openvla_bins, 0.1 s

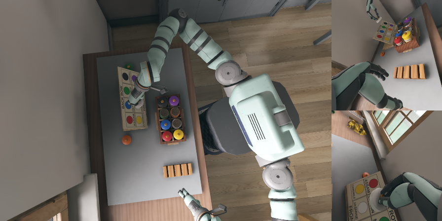R -121 -42 876, -1 13 99, -75 65 -9, 5, tips 12 31 105, 18 50 106, 3 49 105. L 106 381 895, 0 15 99, 79 61 -9, 59, tips 13 -3 105, 18 -75 105, 3 -75 105. Base. Camera 1105, 0 -14 -99

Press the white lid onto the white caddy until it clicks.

144 136 130 128 123 97 0 128 128 128 128 128 128 128 128 128 128 128 128 128 128 128 188 128 128 128 128 128 128 128 128 128 128 128 128
